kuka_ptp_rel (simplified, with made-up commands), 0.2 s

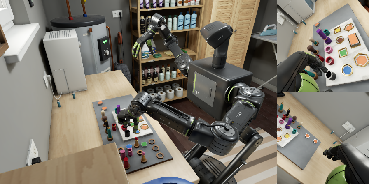R joints 52 108 4 120 114 -97 29, 289 -381 294, 0 -1 -100, 100 0 0, 96, tips 15 -12 123, 21 106 124, 4 106 125, -13 107 122, -28 104 102. L joints 91 26 -76 81 101 -69 -23, 554 17 100, 0 0 -100, -24 97 0, 38, tips 15 -20 124, 24 -73 126, 6 -73 125, -10 -40 66, -21 -39 59. Torso joints 342. Camera 786 659 674, -34 -80 -49, -91 41 -3

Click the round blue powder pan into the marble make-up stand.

R: PTP_REL {A1 0.53, A2 -0.29, A3 -0.52, A4 0.20, A5 -0.22, A6 -0.11, A7 0.08}
L: PTP_REL {A1 -0.45, A2 2.68, A3 -2.31, A4 -0.91, A5 -1.29, A6 2.98, A7 2.14}
L: GRIP(37.8)
SET_torso({t1 1.3})
